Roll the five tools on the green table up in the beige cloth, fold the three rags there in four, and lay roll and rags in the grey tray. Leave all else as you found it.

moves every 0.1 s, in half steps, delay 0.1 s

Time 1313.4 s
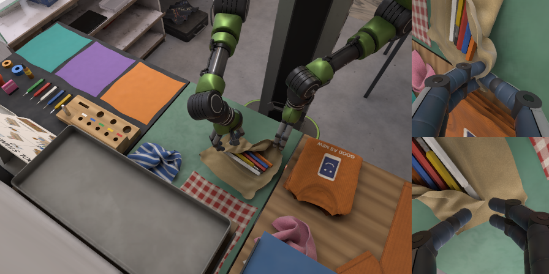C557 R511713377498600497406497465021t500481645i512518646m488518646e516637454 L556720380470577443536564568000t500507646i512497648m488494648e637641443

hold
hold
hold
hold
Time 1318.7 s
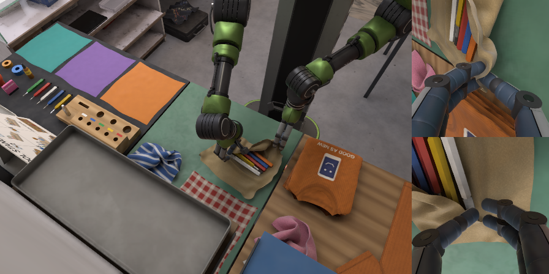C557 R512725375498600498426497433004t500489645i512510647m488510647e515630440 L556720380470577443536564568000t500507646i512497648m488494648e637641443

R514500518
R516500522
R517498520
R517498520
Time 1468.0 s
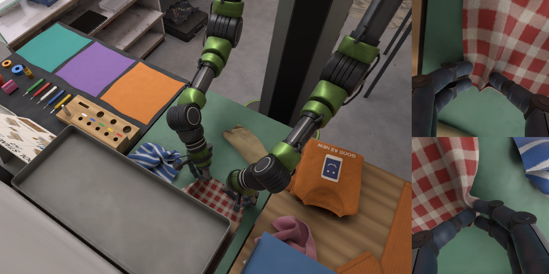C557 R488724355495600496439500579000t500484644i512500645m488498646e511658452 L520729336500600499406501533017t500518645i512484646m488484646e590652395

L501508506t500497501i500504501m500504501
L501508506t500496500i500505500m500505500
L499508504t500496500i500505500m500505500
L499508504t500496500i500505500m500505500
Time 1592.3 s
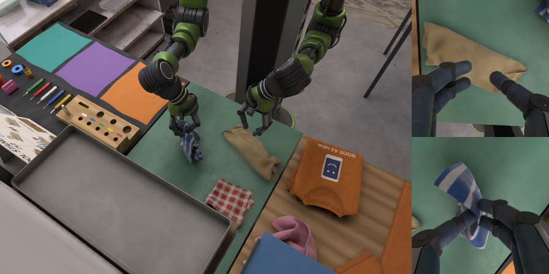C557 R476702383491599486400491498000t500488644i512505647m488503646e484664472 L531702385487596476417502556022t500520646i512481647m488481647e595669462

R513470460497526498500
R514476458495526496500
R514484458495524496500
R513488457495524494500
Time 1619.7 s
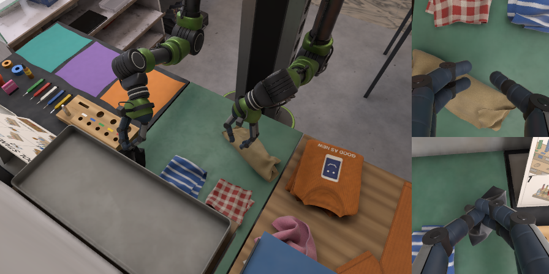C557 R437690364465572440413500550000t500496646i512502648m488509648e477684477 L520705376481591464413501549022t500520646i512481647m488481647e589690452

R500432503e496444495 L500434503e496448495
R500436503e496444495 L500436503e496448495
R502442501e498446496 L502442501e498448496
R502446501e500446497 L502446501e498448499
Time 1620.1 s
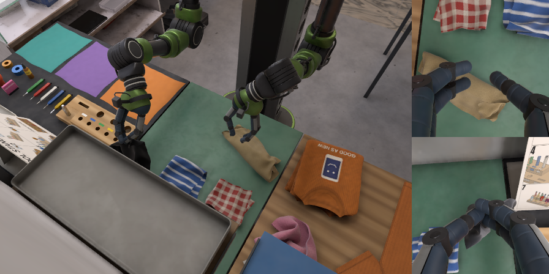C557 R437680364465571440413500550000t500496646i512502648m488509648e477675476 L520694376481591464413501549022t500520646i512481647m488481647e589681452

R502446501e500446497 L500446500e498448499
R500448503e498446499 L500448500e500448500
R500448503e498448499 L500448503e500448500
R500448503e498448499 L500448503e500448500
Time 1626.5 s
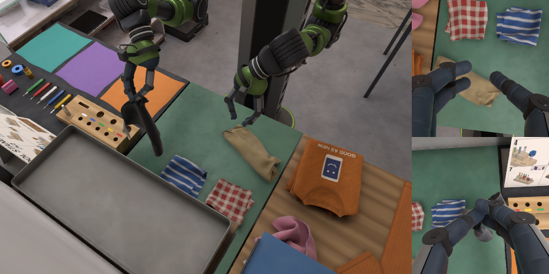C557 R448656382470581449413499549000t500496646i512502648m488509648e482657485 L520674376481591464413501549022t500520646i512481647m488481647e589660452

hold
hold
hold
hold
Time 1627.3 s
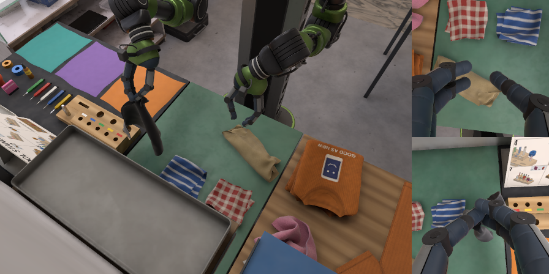C557 R448656382470581449413499549000t500496646i512502648m488509648e482657485 L520674376481591464413501549022t500520646i512481647m488481647e589660452

hold
hold
hold
hold
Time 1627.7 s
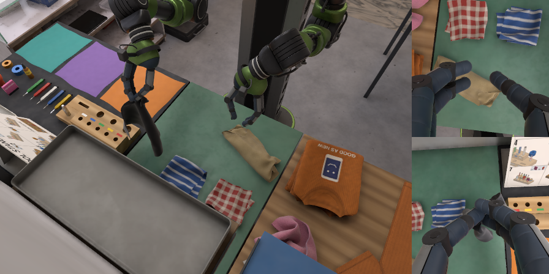C557 R448656382470581449413499549000t500496646i512502648m488509648e482657485 L520674376481591464413501549022t500520646i512481647m488481647e589660452

hold
hold
R514498515501502498500
R525498529501504496500
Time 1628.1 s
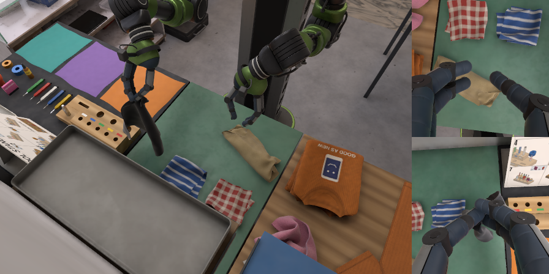C557 R448656382470581449413499549000t500496646i512502648m488509648e482657485 L520674376481591464413501549022t500520646i512481647m488481647e589660452

R534498541502506494500
R539498545503508492500
R539498545503508492500
R539498545503508492500
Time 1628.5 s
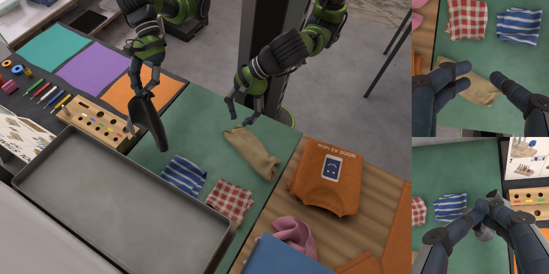C557 R452656388471582451415501552000t500496646i512502648m488509648e484658489 L520674376481591464413501549022t500520646i512481647m488481647e589660452

R538500546503508492500
R539498547503508492500
R541500549503508492500
R541498549502508494500
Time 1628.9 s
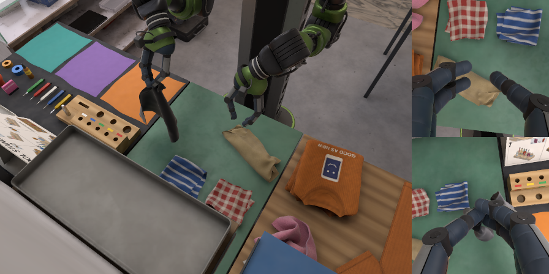C557 R460656397473585454418504557000t500496646i512502648m488509648e489660498 L520674376481591464413501549022t500520646i512481647m488481647e589660452

R543500553503508492500
R548500556504508491500
R551502561507508490500
R553504565506508492500
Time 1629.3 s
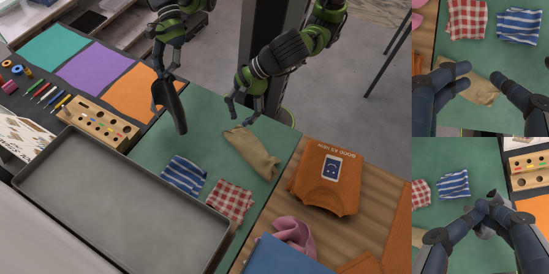C557 R468656406475587457421507561000t500496646i512502648m488509648e493660507 L520674376481591464413501549022t500520646i512481647m488481647e589660452

R553506563506506492500
R548508559506508492500
R539510547507508490500
R529512535507506490500
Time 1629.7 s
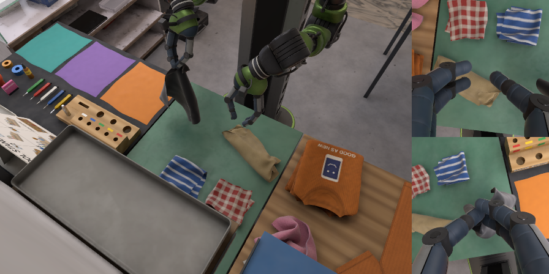C557 R476658416477589462424508565000t500496646i512502648m488509648e495659518 L520674376481591464413501549022t500520646i512481647m488481647e589660452

R516518519508502493500
R507526508507498498500
R503534502507496498500
R500538500506496499500
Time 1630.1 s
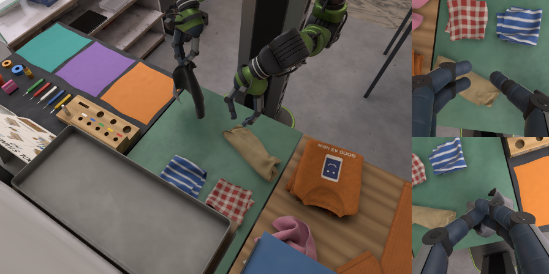C557 R479661420480592466425508566000t500496646i512502648m488509648e496659520 L520674376481591464413501549022t500520646i512481647m488481647e589660452

R498538499506494499500
R495536494
R491536486502494501500
R485536476502494501500
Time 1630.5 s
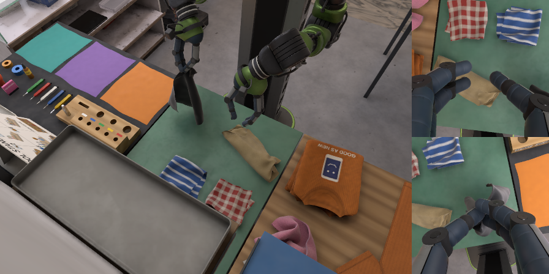C557 R479668419481593468423506564000t500496646i512502648m488509648e496659520 L520674376481591464413501549022t500520646i512481647m488481647e589660452

R481536468502494501500
R478532466502496501500
R485522476
hold
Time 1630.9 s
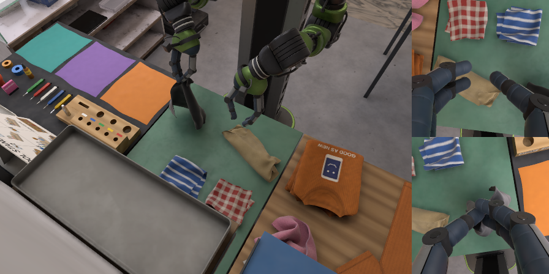C557 R475674413482593469421505562000t500496646i512502648m488509648e495659516 L520674376481591464413501549022t500520646i512481647m488481647e589660452

R500502500
hold
hold
hold
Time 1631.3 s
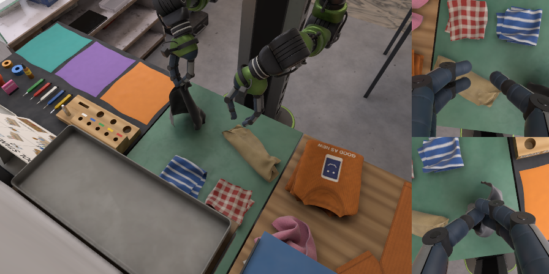C557 R475675412481593469421505562000t500496646i512502648m488509648e495659516 L520674376481591464413501549022t500520646i512481647m488481647e589660452

hold
hold
R491512488502498501500
R485526476502496501500
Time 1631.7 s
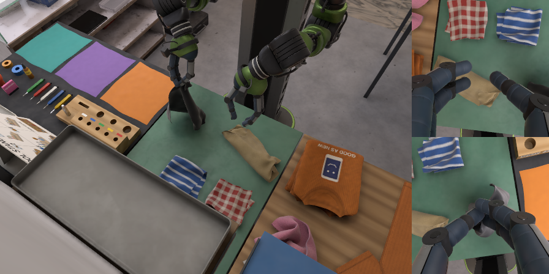C557 R475675412481593469421505562000t500496646i512502648m488509648e495659515 L520674376481591464413501549022t500520646i512481647m488481647e589660452

R478538466502494501500
R477540465502494501500
R475542463502494501500
R474544465502494501500
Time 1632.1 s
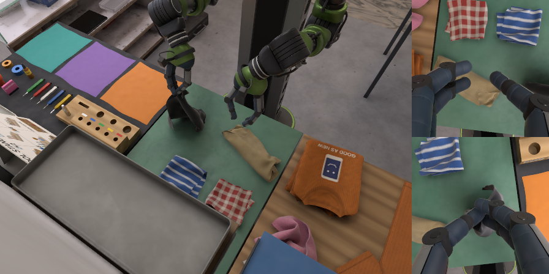C557 R471682406482594470419503559000t500496646i512502648m488509648e494660510 L520674376481591464413501549022t500520646i512481647m488481647e589660452

R474546465502494501500
R472548464502494501500
R472548464502494501500
R472546464502496501500
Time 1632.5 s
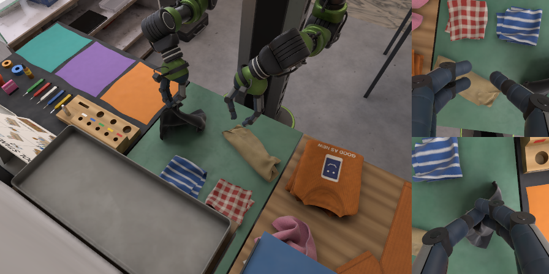C557 R466690400482594470417502556000t500496646i512502648m488509648e491660503 L520674376481591464413501549022t500520646i512481647m488481647e589660452

R473546467502496501500
R473544467502496501500
R473546467504494501500
R471546465504494501500
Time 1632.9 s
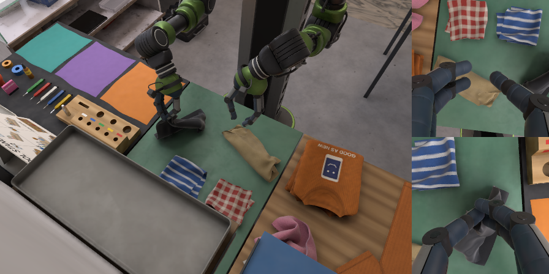C557 R462697394483594471416501554000t500496646i512502648m488509648e489660499 L520674376481591464413501549022t500520646i512481647m488481647e589660452

R471544465504494501500
R471544468502494501500t500510495i500492496
R473542469502494501500t500512494i500491495m500489495
R473542469502494501500t500509496i500493497m500491497
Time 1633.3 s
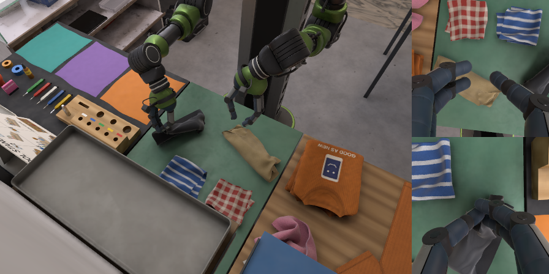C557 R456707387483595473414499551000t500496646i512502647m488509648e485659490 L520674376481591464413501549022t500520646i512481647m488481647e589660452

R473540469503496500500i500493497
R472538471t500510495m500491496
R473536472501500498500
R473536472501500498500
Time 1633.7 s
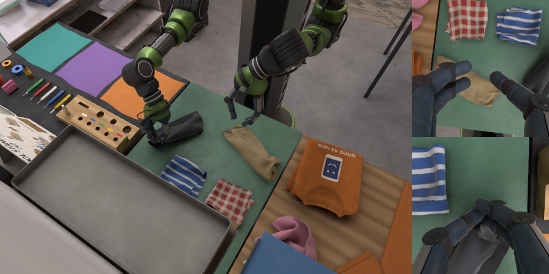C557 R452713383484595474413499549000t500496646i512502647m488509648e482657484 L520674376481591464413501549022t500520646i512481647m488481647e589660452

R475536473503500500500t500509496
R475534473503500500500
R475532476
R477530477501500498500
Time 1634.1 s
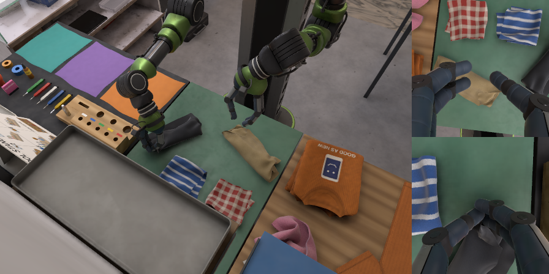C557 R446721377485596476413499549000t500497646i512502647m488509648e477654475 L520674376481591464413501549022t500520646i512481647m488481647e589660452

R484520485
hold
hold
hold
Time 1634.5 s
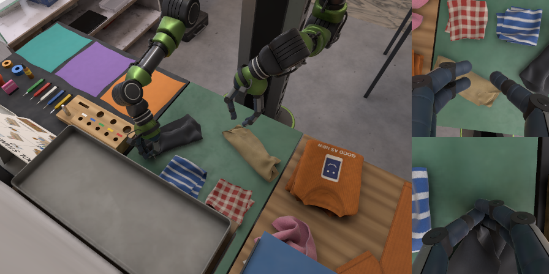C557 R444724374486596476413499549000t500497646i512502647m488509648e475653472 L520674376481591464413501549022t500520646i512481647m488481647e589660453

hold
L485512514t500505500i500495500m500495500
L467526523498502499500t500507500i500493500m500493500
L453536532498504499500
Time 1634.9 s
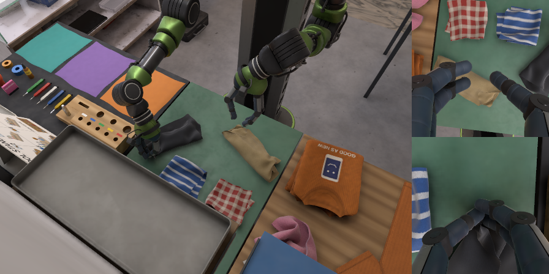C557 R444724374486596476413499549000t500497646i512502647m488509648e475653472 L519675377481591464413501549026t500522646i512479647m488479647e590660453

L451538535498506499500
L451538535498506499500
L451540535498506499500
L452538534498506499500
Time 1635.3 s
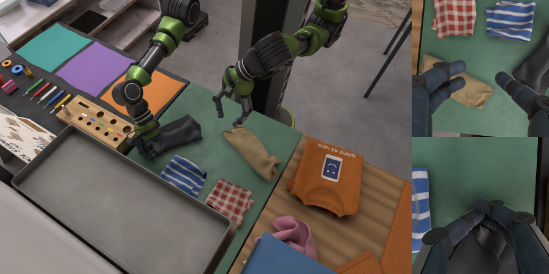C557 R444724374486596476413499549000t500497646i512502647m488509648e475653472 L510682382481591464414503551036t500527646i512474647m488474647e591660454

L452538534498506499500
L452538534498506499500
L452538534
L452538534500506500500
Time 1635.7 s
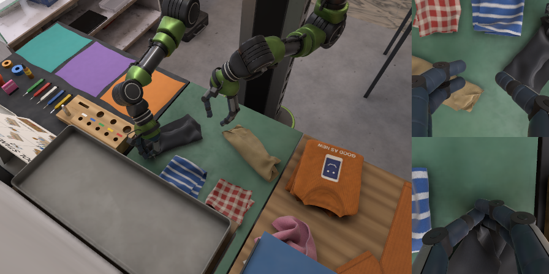C557 R444724374486596476413499549000t500497646i512502647m488509648e475653472 L502689388481591464416504554036t500527646i512474647m488474647e590660453

L452538534498506499500
L451538535498506499500
L451538535498506499500
L450538533
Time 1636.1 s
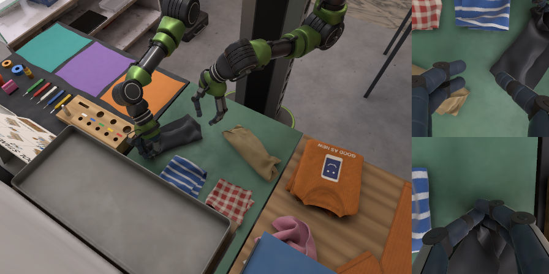C557 R444724374486596476413499549000t500497646i512502647m488509648e475653472 L493696394481591463418506556036t500527646i512474647m488474647e588660451

L454536531500506500500
L469524521
L485510514
L496502505500500500500
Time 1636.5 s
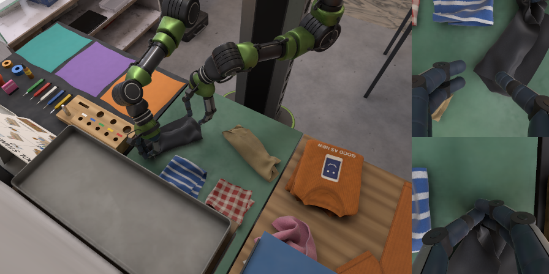C557 R444724374486596476413499549000t500497646i512502647m488509648e475653472 L485702398481591464419506559036t500527646i512474647m488474647e585660450

hold
hold
L500504517501504498500
L498512536502508497500
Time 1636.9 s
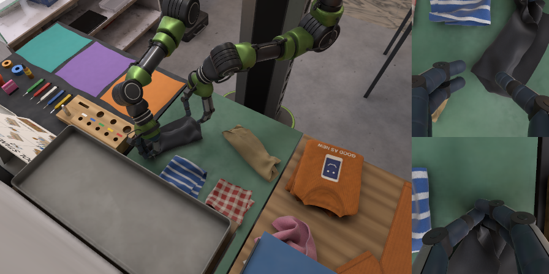C557 R444724374486596476413499549000t500497646i512502647m488509648e475653472 L485702398481591464419507559036t500527646i512474647m488474647e585660450

L495516549502510494500
L495518554503510492500
L493518552503512492500
L493518552504512495500
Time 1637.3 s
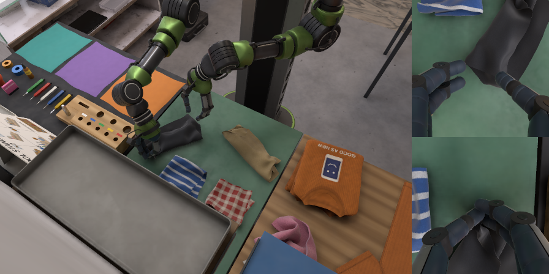C557 R444724374486596476413499549000t500497646i512502647m488509648e475653472 L484705406482592466423508563036t500527646i512474647m488474647e586660450

L494518551504512495500
L494518551504510495500
L494518551503510492500
L494516551503510492500
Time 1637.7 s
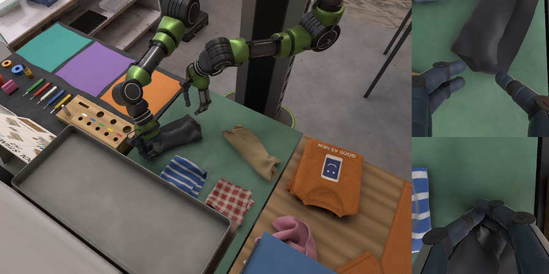C557 R444724374486596476413499549000t500497646i512502647m488509648e475653472 L483708414483594469427510568036t500527646i512474647m488474647e586660450

L494518551502512494500
L494516548504510495500
L496512535502508497500
hold
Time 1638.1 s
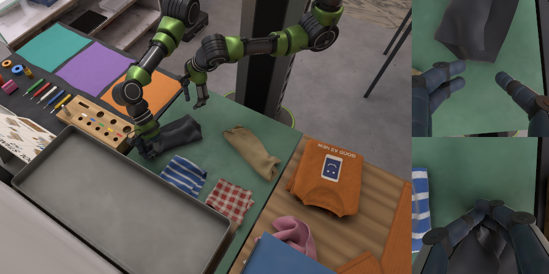C557 R444724374486596476413499549000t500497646i512502647m488509648e475653472 L482711423485595471433512573036t500527646i512474647m488474647e585660450

hold
hold
hold
R498490499 L501498498502492501500
R495480496 L502498494503484502500
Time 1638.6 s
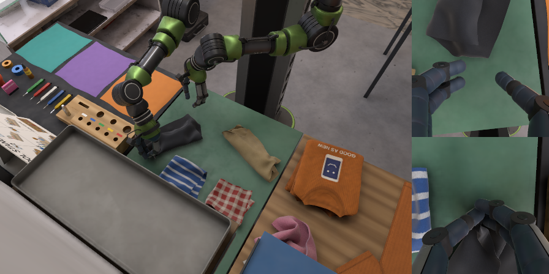C557 R444724374486596476413499549000t500497646i512502647m488509648e475653472 L481712425485595472433511574036t500527646i512474647m488474647e585660450

R494472495 L502498491505478504500
R495470496 L502500491505478506500
R495470496 L502500491505478506500
R495470496499502502500 L502500491505478506500
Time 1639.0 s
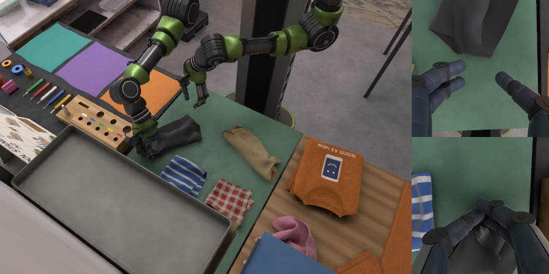C557 R443720373486596476413499549000t500497646i512502647m488509648e475652471 L481712423486595473425508565036t500527646i512474647m488474647e586660450

R495472496 L500498490505478506500
R497472498499500502500 L502498491505478504500
R498472499 L500498493505478504500
R497470500 L500498493505478504500
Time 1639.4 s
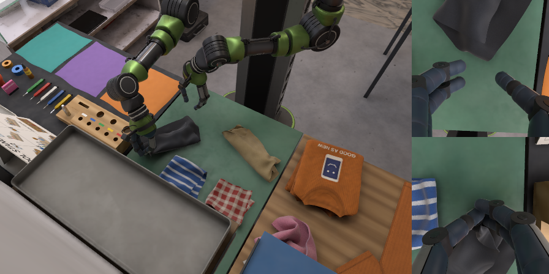C557 R442715373485596475413499549000t500497646i512502647m488509648e475652471 L482712421487596475417504555036t500527646i512474647m488474647e586660451

R499470502 L499498492504478505500
R499470502499500502500 L502500491504478505500
R500472500 L502498491504478505500
R500472500 L502498491504478505500
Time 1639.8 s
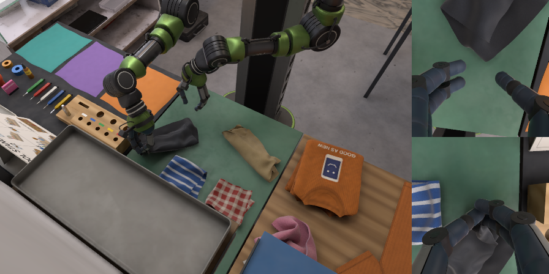C557 R441710373484596475413499549000t500497646i512502647m488509648e475653472 L481712420488596476410500543036t500527646i512474647m488474647e587660451

R500472500 L502498491505478504500
R498470499497500500500 L500500493505478504500
R500470500 L500500493505478504500
R499470502 L499500492504478505500
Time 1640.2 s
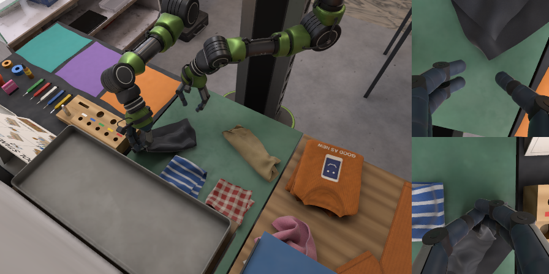C557 R441705372484595474413499549000t500497646i512502647m488509648e475653472 L481712418489597477405497531036t500527646i512474647m488474647e587660451

R500470503 L500498490504478505500
R500472503 L502498491504480505500
R502480501 L501498496503486502500
L501500498502492501500
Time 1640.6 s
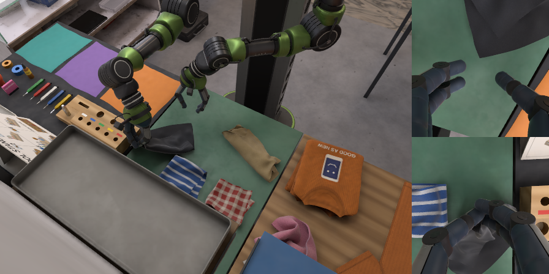C557 R441701373484595474413499549000t500497646i512502647m488509648e475653472 L481712417489597478402493518036t500527646i512474647m488474647e587660451

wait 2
L502498501
hold
L500498500t500499500i500501500
L495504494503494500500t500495498i500504499m500504499
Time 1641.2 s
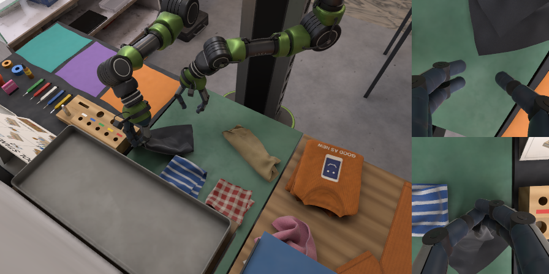C557 R441700373484595474413499549000t500497646i512502647m488509648e475652472 L481712416490597478402493516036t500527646i512474647m488474647e587660451

L488510486508488499500t500499500i500501500m500501500
L482516481511484498500t500494498i500505499m500505499
L480520480512484497500t500501500i500499500m500500501
L482522481511484496500t500501500i500499500
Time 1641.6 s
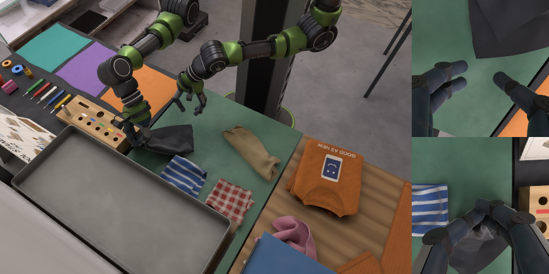C557 R441700372484595474413499549000t500497646i512502647m488509648e475652472 L478715413492598483401493508028t500523644i512478646m488477646e582660449

L482522481511482496500t500502501
L483524482511482496500
L484526481511482496500
L483528480512484497500
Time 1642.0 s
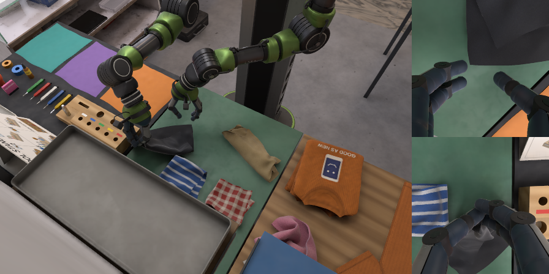C557 R441700373484595474413499549000t500497646i512502647m488509648e475653472 L475719410497599490400496497032t500525645i512476646m488476647e576659447

L483532480514484495500
L482534481515482494500
L486536485513482492500
L492538491509488494500
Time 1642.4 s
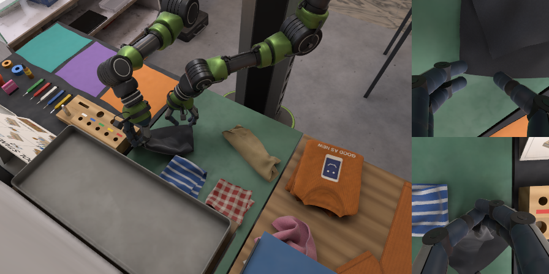C557 R440700372484595474413499549000t500497646i512502647m488509648e475653472 L472725407501600498401501487032t500525645i512476646m488476647e568657443

L498536496
L502524501
hold
hold
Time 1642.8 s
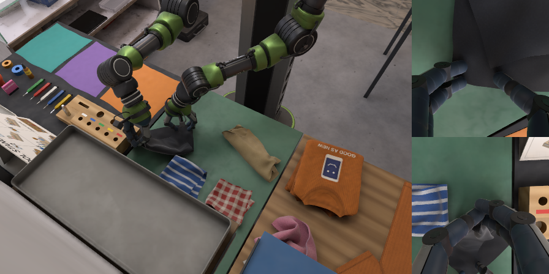C557 R441700373484595474413499549000t500497646i512502647m488509648e475653472 L471729406502600500401502484031t500525645i512476646m488476647e566657442

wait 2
Lt500496500i500504500m500505500
L506504502
L508504503t500496500i500504500m500505500
L510504503t500496500i500504500m500505500
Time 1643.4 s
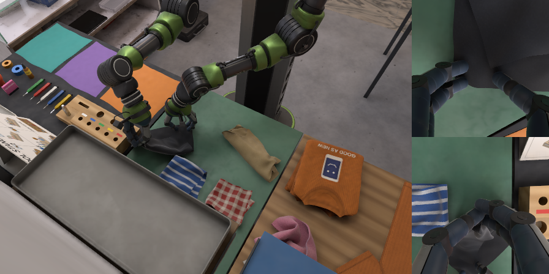C557 R441700373484595474413499549000t500497646i512502647m488509648e475652472 L471729406502600500401502484026t500522645i512479646m488480647e566657442

Lt500496500i500504500m500505500
L509504502500500500500t500496500i500504500m500505500
L509504502t500496500i500504500m500504500
L510504503t500496500i500504500m500504500
